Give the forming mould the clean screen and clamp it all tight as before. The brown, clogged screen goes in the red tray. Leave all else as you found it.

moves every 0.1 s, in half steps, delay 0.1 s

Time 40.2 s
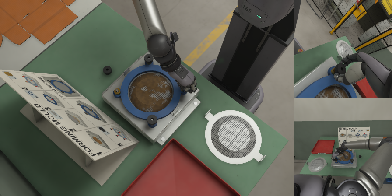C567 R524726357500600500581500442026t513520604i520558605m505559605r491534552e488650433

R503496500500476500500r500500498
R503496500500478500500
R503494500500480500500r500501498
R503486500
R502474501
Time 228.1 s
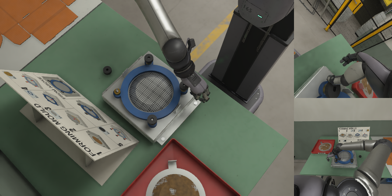C567 R533727350500600501572500431048t526509604i520569606m505569605r491534555e487656427

R455502505t490501500
R460504523t488494501
R474504538t487488501
R491504548t490482502
R513504544t497479502
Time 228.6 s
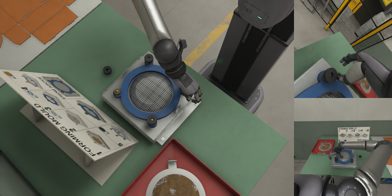C567 R526726351500600500573500431034t507522602i520569606m505569605r491534555e487657431

R530502533t503483501
R542500513t508489501
R546498493t510495501e500498478
R538498473t509501501
R526498462t508507501
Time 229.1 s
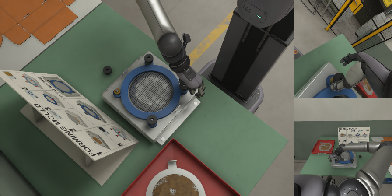C567 R531727355500600500573500431060t510496604i520569606m505569605r491534555e487656433

R507498456t503511500
R489498456t498513500
R470500467t494513500
R458500480t490510500
R451502500t487504501
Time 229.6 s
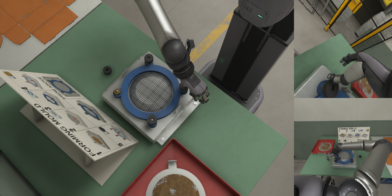C567 R532727349500600500572500431043t526513603i520569606m505569605r491534555e487656427

R456504521t486496501
R472506537t485488501
R489506546t488482501
R512504545t495479501
R530502533t502482501
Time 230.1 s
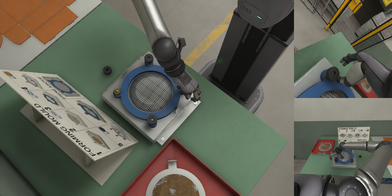C567 R526727353500600500573500431041t502515603i520569606m505569605r491534555e487657432

R542498513t507489501
R546500493t509495501e500498478
R537498475t510500501
R528498461t509506501
R509498455t504510501
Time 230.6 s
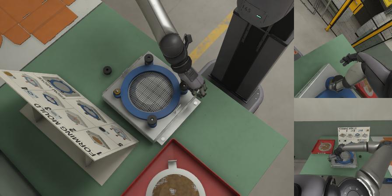C567 R532727355500600500573500431061t514496604i520569606m505569605r491534555e487656432

R490500454t498513501
R470500467t494512500
R455500481t490512501
R445502498t486509501
R439502514t483502501
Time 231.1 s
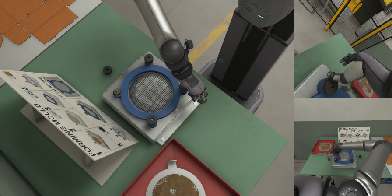C567 R531727350500600501572500431042t531515603i520569606m505569605r491534555e487657427

R450502533t479495501
R464506551t477485502
R475508546t475474504
Rt475464504
Rt473455503
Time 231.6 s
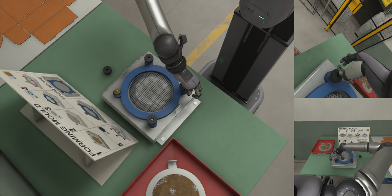C567 R528727355500600500572500431015t520542597i520569606m505569605r491534555e487657435

Rt474447501
Rt476442499
Rt477441497
Rt479439496
R465508505t480440495
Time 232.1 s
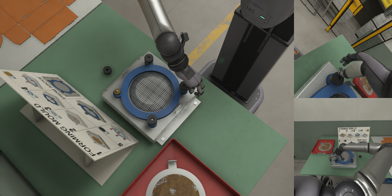C567 R529726356501600500573500432016t512540600i520569606m505569605r491534555e487657437

R476510503t481440495
R486504500t484440495e500502497
R491490499t485440495
R492476497t488442495
R488464499t490445495
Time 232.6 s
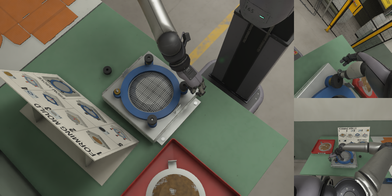C567 R531725355501600500573499432022t510535603i520569606m505569605r491534555e487657436

R485458504t491448494
R481472509t492457493
Rt507508501
Rt509521505
Rt508522504
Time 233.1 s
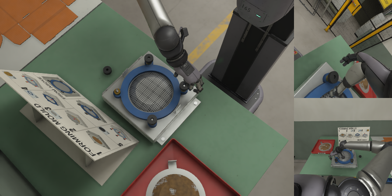C567 R528720356500600500573500431064t506492602i520569606m505569605r491534555e487655437

R503498500t505513501
hold
Rt501502500
R492506501
R475516507
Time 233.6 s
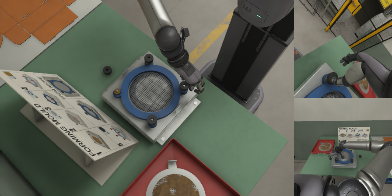C567 R529720356500600500573500431047t513510605i520569606m505569605r491534555e487654437

R469530513
R476546510
R488544506
hold
hold
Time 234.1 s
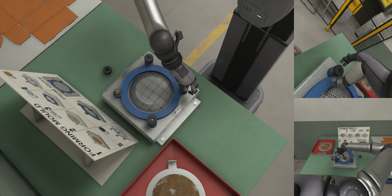C567 R524726357500600500573500431047t513510605i520569606m505569605r491534555e487657438

hold
R503502500
hold
Ri500499500m500499500
R501500498500496500500t500509500i500491500m500491500
R501498498500488500500t500512500i500488500m500488500
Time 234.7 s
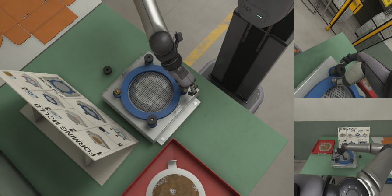C567 R524728357500600500573500431047t513510605i520569606m505569605r491534555e487658438

R501498498500482500500t500511500i499489500m500489500
R503498500500478500500t500504500
R503498500500482500500t501508498i499495499m500496498
R503500500500490500500t502527490i498486495m500488494r500500498
R502500501500508500500t504540481i498479492m500481491
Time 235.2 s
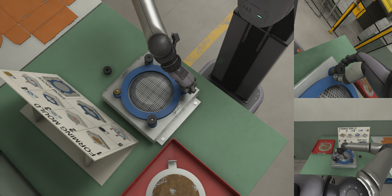C567 R524727357500600500579500439027t513519605i520558606m505558606r491534555e487659437

R503498500500526500500t503537482i498481492m500483492r500500497e500498517
R503498500502550501500t503537483i497480493m499482493
R503498500502570501500t503533486i496482494m499483494r500500498
R503498500500586500500t503527490i497486496m499487495r500500498e503480527
R501498498500596500500t504520494i498489497m500490496r500500498e502500528
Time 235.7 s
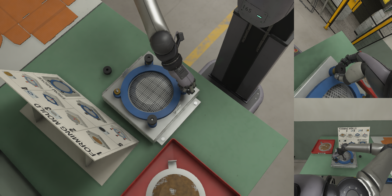C567 R524728358500600501566501425023t510521604i521556605m504557605r491534552e487657439

R501500498498602499500t505514496i498492498m500492497r500500498
R500498497497586500500t506510498i498494499m500494498r500501498
R500498497496558499500t507507499i498495499m500495499r500501498
Rt508508498m500493498r500501498
Rt508511498i498494498
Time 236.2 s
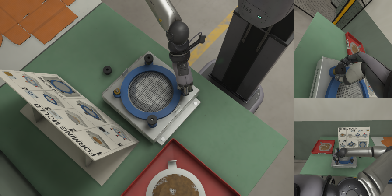C567 R525728357500600501516501401025t509520604i521556606m505558605r491535549e487659442

Rt508515496i498492498m500491497r500501499
Rt508521494i498489497m499488496
Rt508525492i498488496m499487495
Rt508524492
Rt504512497i498495498m500494498
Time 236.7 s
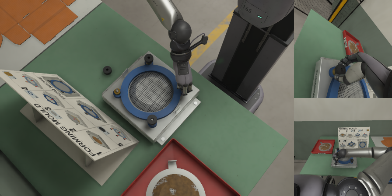C567 R524728357500600500511500401024t510520604i521556605m505557605r491536547e487659443

R501498498502500501500t500499500i499501500m501500500
R501498498502498501500t500498500i500502500m500502500
R501498498500496500500t500497500i500503500m500503500
R500494500500496500500t501496500i500504500m500504500
R500488500t501491500i499510500m500508500r500499502
R503480500t502487500i499515500m500513500r500499504
R503474500t502490500i499512500r500499504
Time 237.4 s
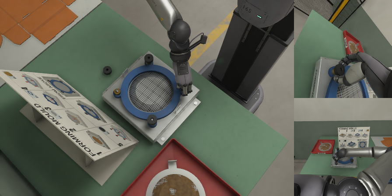C567 R524727357500600500512500401036t510515604i521562605m505563606r491535548e487659443

R493462503500496500500r500499505
R477452508500492500500r500499504
R446452521500486500500r500499504
R415464534500478500500r500500502
R389478544500472500500
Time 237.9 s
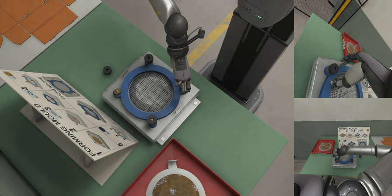C567 R521720359500600500516500401057t512505604i520574605m505574605r491534554e488655447

R372488550500468500500e521518578
R366494552500466500500
R364498554500464500500
R363498556500464500500
R362498555498462499500
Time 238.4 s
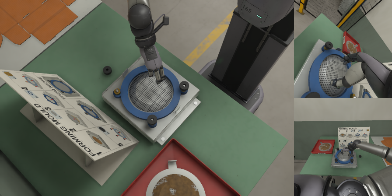C567 R497718368500600501535501406057t512505604i520574605m505574605r491534555e492657460

R362502555497462500500
R364508554497464500500
R374530551499464502500
R385558546499464502500
R406584537499464502500
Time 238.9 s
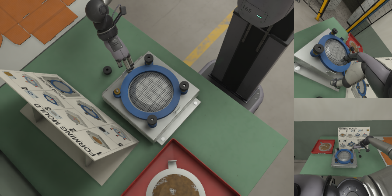C567 R471719379500600500556500417057t512505604i520574605m505574605r491534555e491658458

R426602529500466503500
R446602521500474503500
R461590517500482503500
R475566512
hold
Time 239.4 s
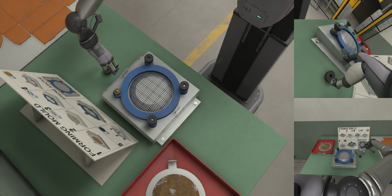C567 R456737385500600500572500430057t512505604i520574605m505574605r491534555e488665444

hold
hold
hold
hold
R502518501t500506500i500495500m500495500
R502534501t500513500i500488500m500488500
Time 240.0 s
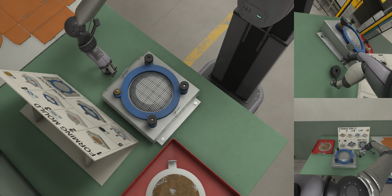C567 R454742385500600500573500431057t512505604i520574605m505574605r491534555e487668441

R502536501t500513500i500488500m500488500
R501524498t500512500i500488500m500488500
Rt500509500i500495500m500494500
Rt500502500i500494500m500494500
Ri500498499m500498499
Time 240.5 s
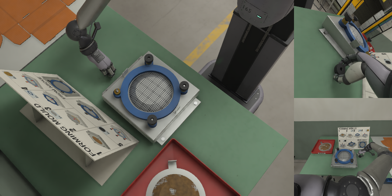C567 R454747385500600500573500431028t512519605i520559606m505559606r491534555e488670439

Rt501506498i499496499m500496498r500500499
Rt501513497i499495499m500495498r500500497
R502498501t501514497i499494499m500495498e503508507
R503486500t501514497i499493498m500493498e502502511
R503472500i499492498r500500498e501492516
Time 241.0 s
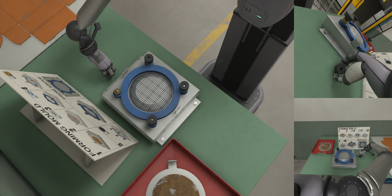C567 R454747385500600500573500431026t513520604i520558605m505558605r491534553e488671439

R505452496r500500498
R508434489r500500498
R514416473
R520406458r500501498
R528400439
